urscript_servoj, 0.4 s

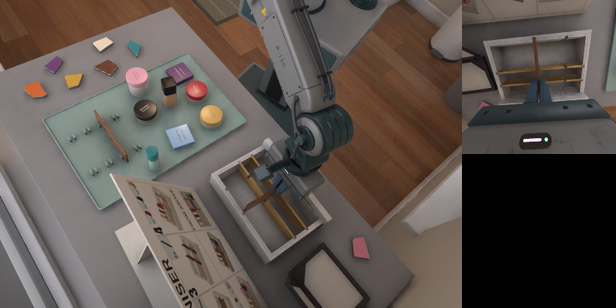R joints 4 62 59 85 -60 64 -94, 588 288 89, 7 -1 -100, -32 -95 -1, 4. Torso joints 530. Camera 904 291 721, -44 -18 -88, -60 78 14
servoj([0.0722, 1.0861, 1.0224, 1.4823, -1.0559, 1.1226, -1.6476])
rq_move(245)
set_torso([0.530])

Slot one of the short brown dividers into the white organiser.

servoj([0.0703, 1.0889, 1.0150, 1.4906, -1.0690, 1.1081, -1.6450])
rq_move(255)
